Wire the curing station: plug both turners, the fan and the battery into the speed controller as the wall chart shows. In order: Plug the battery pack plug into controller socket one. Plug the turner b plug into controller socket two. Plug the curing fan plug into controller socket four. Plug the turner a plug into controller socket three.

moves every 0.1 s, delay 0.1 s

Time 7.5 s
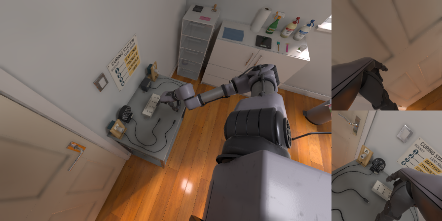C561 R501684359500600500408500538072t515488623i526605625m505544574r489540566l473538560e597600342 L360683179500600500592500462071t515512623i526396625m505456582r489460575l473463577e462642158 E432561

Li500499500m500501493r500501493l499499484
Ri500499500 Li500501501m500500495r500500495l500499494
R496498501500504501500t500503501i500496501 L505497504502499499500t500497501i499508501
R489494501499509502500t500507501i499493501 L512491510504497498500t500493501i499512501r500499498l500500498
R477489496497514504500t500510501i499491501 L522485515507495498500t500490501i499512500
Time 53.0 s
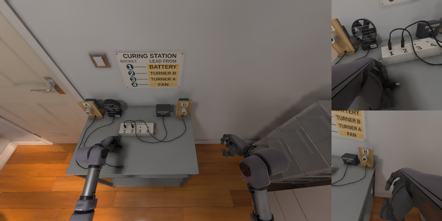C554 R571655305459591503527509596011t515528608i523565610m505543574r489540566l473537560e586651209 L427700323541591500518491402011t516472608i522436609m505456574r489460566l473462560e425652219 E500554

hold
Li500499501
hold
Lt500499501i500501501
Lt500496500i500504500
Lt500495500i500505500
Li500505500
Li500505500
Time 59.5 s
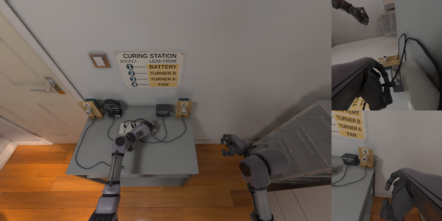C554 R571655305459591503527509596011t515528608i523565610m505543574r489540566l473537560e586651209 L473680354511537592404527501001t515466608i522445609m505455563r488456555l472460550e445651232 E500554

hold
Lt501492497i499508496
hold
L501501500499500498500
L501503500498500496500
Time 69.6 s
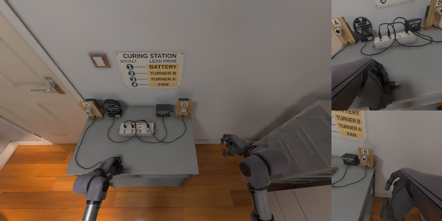C554 R571655305459591503527509596011t515528608i523565610m505543574r489540566l473537560e586651209 L435701293541591500519491402001t515466608i522444609m505456568r489460560l473462555e428653188 E500554

L500497501501502501500t502489495i499510494m500500497r500499497l500499498
L501490503503505503500t502494498i500506497m500500497l500499498
L502483507506508505500m500500497r500499498l500499498
L504480511508511506500m500499498r500499499
L506479516509514507500t502493497r500499499l500499499
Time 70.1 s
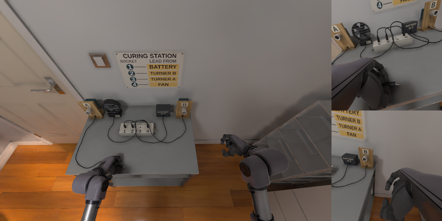C554 R571655305459591503527509596011t515528608i523565610m505543574r489540566l473537560e586651209 L436696295536593502511498401001t515466608i522444609m505456564r488459557l473461552e427653189 E500554

L508478521511517509500m500499499r500498499l500499499
L510480524513519511500
L512482526514521512500
L513484527514521512500t502491496i500508496
L513485527514521512500t502489495i499509494
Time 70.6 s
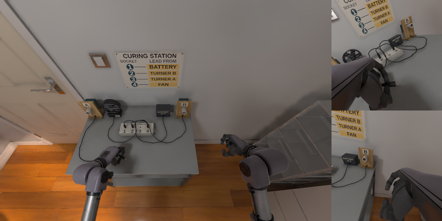C554 R571656305459591503527509596011t515528608i523565610m505543574r489540566l473537560e586651209 L440686307520597514475519405001t515466608i522444609m505455562r488457556l472460551e431655199 E500554

L514487527515522512500t502487494i499511493
L515488527515522512500t503486493i499512492
L515489526515522512500t504485492i499513492
L515490525514521511500t504485492
L515492525514522512500t504484492i499515491
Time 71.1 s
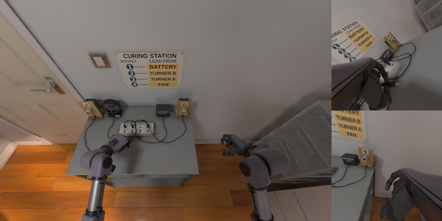C554 R571655305459591503527509596011t515528608i523565610m505543574r489540566l473537560e586651209 L447679322508594534436531430000t515465608i522445609m505455562r488457556l472460551e435655213 E500554

L516492525514522512500
L516493524514521512500
L515494523514520511500
L514495522513519510500
L512496519511517509500
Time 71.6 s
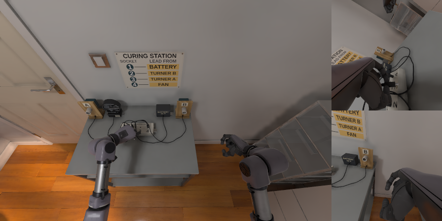C554 R571656305459591503527509596011t515528608i523565610m505543574r489540566l473537560e586651209 L456675336506583555409527469000t514465608i522445609m505455562r488457556l472460551e439652227 E500554

L510498515509513507500
L507499510506509505500t504485493i499513493
L504499507504505503500t504487494i499511494
Lt503492496i499507496
Li499506496
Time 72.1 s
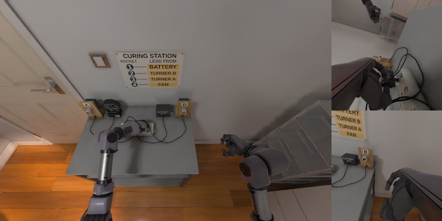C554 R571655305459591503527509596011t515528608i523565610m505543574r489540566l473537560e586651209 L460674343509576564403520489000t514465608i522445609m505455562r488457556l472460551e440650233 E500554

Lt503492496
L500500500
L500500501501500500500
L500501503505500499500
L500503506510500498500
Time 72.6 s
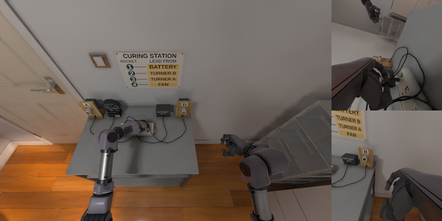C554 R571655305459591503527509596011t515528608i523565610m505543574r489540566l473537560e586651209 L460674343509576565403521489001t515465608i522444609m505455562r488457556l472460551e440650232 E500554

L500505509514500497500
L500506511517500497500
L500507512518500496500t503491496i500508496
L499508512517499496500t503489495i499510495
L499510511516499496500t503487494i499511494
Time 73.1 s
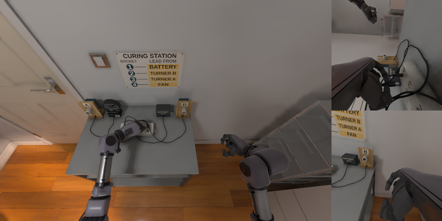C554 R571655305459591503527509596011t515528608i523565610m505543574r489540566l473537560e586651209 L460676349513554583404529496001t515465608i522444609m505455562r488457556l472460551e436651230 E500554

L500511510514499497500t502486493i499513492
L500511508510500498500t502484492i499515491
L500509506506500499500t502487494i499512493
L500505503503500500500t502492497i499508496
hold
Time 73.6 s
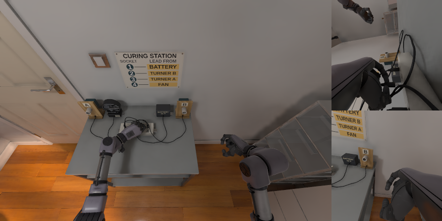C554 R571655305459591503527509596011t515528608i523565610m505543574r489540566l473537560e586651209 L460681354513537592406533500000t513465608i522445609m505455562r488457556l472460551e434650232 E500554

hold
L500501500500500497500
L501502500500500495500
L501503500
L501503500
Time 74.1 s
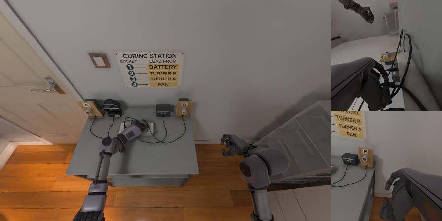C554 R571656305459591503527509596011t515528608i523565610m505543574r489540566l473537560e586651209 L460681354515536592407537500000t513465608i522445609m505455562r488457556l472460551e433649233 E500554

L500504499499500499500
L499505499499500498500
L499505498
L499505498500500499500
Lt504489495i499510494
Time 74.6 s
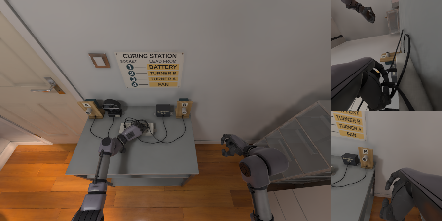C554 R571655305459591503527509596011t515528608i523565610m505543574r489540566l473537560e586651209 L460682354516537592408539500000t513465608i522445609m505455562r488457556l472460551e433649233 E500554

Lt504488494i499512493
Lt505486493i499513492
Lt505485492i499514491
Lt505483492i499516490
L498503499
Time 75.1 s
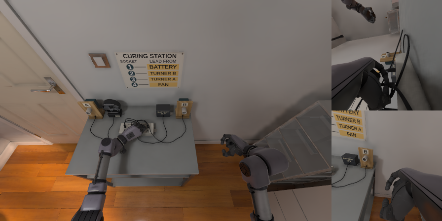C554 R571656305459591503527509596011t515528608i523565610m505543574r489540566l473537560e586651209 L460683353516536592408539500000t512464608i522445609m505455562r488457556l472460551e432649233 E500554

L497503499
L497505498500500499500
L497507498500500498500
L497508497
L498509497
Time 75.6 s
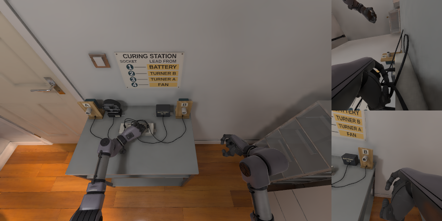C554 R571655305459591503527509596011t515528608i523565610m505543574r489540566l473537560e586651209 L459683353517536592409542500000t512463608i522444610m505455562r488457556l472460551e431649234 E500554

L498511497
L498512497
L498512497
L498511498
L498510497
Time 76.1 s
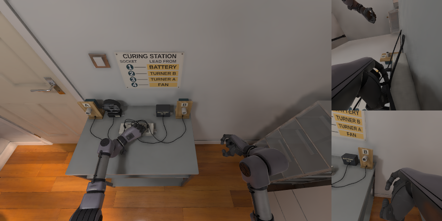C554 R571655305459591503527509596011t515528608i523565610m505543574r489540566l473537560e586651208 L460685354517535592409542501000t510462607i522444610m505455562r488457556l472460551e431648235 E500554

hold
hold
L498506497
L499503499
L500499500
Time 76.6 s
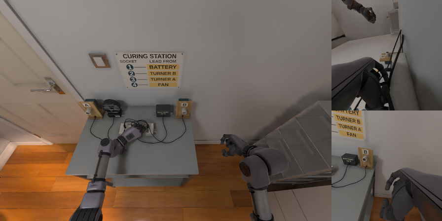C554 R571656305459591503527509596011t515528608i523565610m505543574r489540566l473537560e586651208 L460686354517536592409541500000t510462607i522444610m505455562r488457556l472460551e431648235 E500554

L501496501
hold
Lt507487493i499516490
Lt507485492i499517489
L500498501t507484491
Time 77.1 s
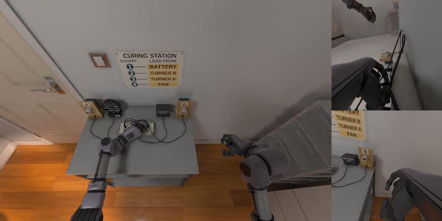C554 R571655305459591503527509596011t515528608i523565610m505543574r489540566l473537560e586650209 L460685354516536592409541500000t511463608i522445610m505455562r488457556l472460551e432648235 E500554

hold
Lt506487493i499514491m500500502r500501501l500500501
L500498500t505496497i500504496m500501506r500501505l500501504
Lt504504500i500495499m500503509r500503509l501502506
L501497500t504506501i501492500m500501508r500501507l500501505
Lt503505500i501492500m500500506r500501505l500501505
Lt502504500r500501503
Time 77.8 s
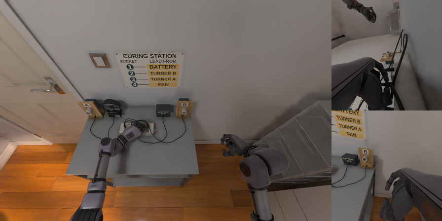C554 R571655305459591503527509596011t515528608i523565610m505543574r489540566l473537560e586651209 L460684354517536592409541500007t515469609i522438610m505457572r489459564l473462557e432649234 E500554

Lt501503500i500499500r500501502
Lt501502500m500500501
hold
Lt500501500
L499500496
L498499484t499500500
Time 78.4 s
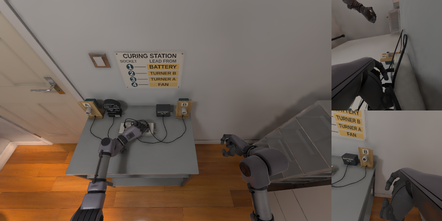C554 R571655305459591503527509596011t515528608i523565610m505543574r489540566l473537560e586651209 L460684353516536592409541500010t516471608i522437610m505457574r489460566l473462559e432649233 E500554

L497495471
L496486459499499499500
L494479456496497497500t500501500i500498500
L490477465490492492500
L487479476485487487500
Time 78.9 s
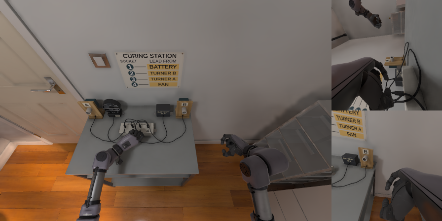C554 R571656305459591503527509596011t515528608i523565610m505543574r489540566l473537560e586650209 L457676334513543589411545492011t516472608i522436610m505457574r489460566l473462559e429654210 E500554

L486481483482484485500
L487484485481484484500
L487486486481483484500
L487488488481483485500
L487489489481483485500
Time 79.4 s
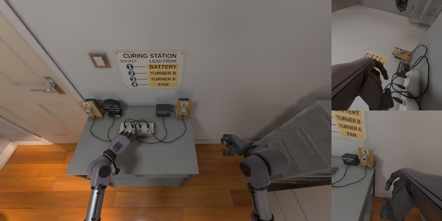C554 R571656305459591503527509596011t515528608i523565610m505543574r489540566l473537560e586651209 L449669325506569572434557451011t516472608i523435610m505457574r489460566l473462559e435655199 E500554

L487489489481483485500
L487490489480483485500
L488490490480483485500
L488490491481483485500
L488491490481483485500
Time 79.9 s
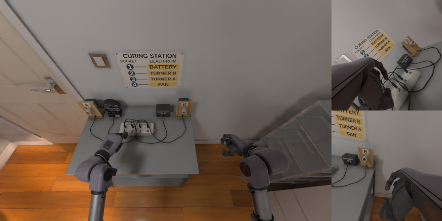C554 R571655305459591503527509596011t515528608i523565610m505543574r489540566l473537560e586651209 L443664318510588547470547417011t516472608i523435610m505457574r489460566l473462559e438656199 E500554

L487491489480483485500
L487490489480484486500
L486490489480484485500
L486490489481484485500
L486489488480484485500
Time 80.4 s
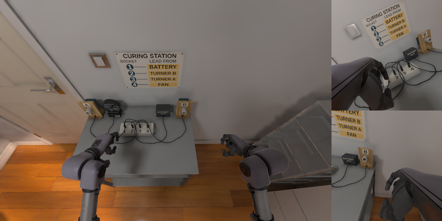C554 R571655305459591503527509596011t515528608i523565610m505543574r489540566l473537560e586651209 L436659311526595518507517402011t516472608i523435610m505457574r489460566l473462559e430655206 E500554

L487490488481486486500
L488492490485488489500
L492494493490492492500
L497497496495496496500
L499499499498499499500
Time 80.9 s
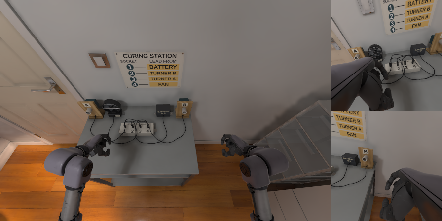C554 R571656305459591503527509596011t515528608i523565610m505543574r489540566l473537560e586651209 L432655306541591503526492404011t516472608i523435610m505457574r489460566l473462559e416651209 E500554

hold
hold
hold
hold
hold
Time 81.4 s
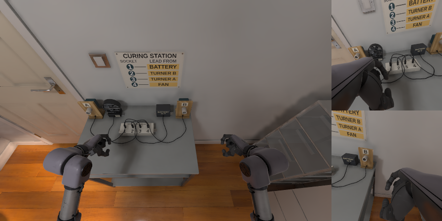C554 R571655305459591503527509596011t515528608i523565610m505543574r489540566l473537560e586651209 L432655306541591502526491404011t516472608i523435610m505457574r489460566l473462559e416650209 E500554

hold
hold
hold
hold
hold
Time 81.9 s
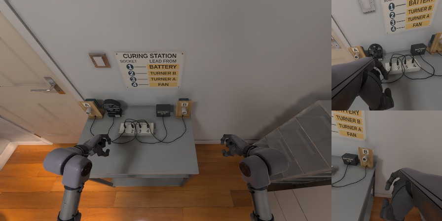C554 R571655305459591503527509596011t515528608i523565610m505543574r489540566l473537560e586651209 L432655306541591503526491404011t516472608i523435610m505457574r489460566l473462559e416651209 E500554

done
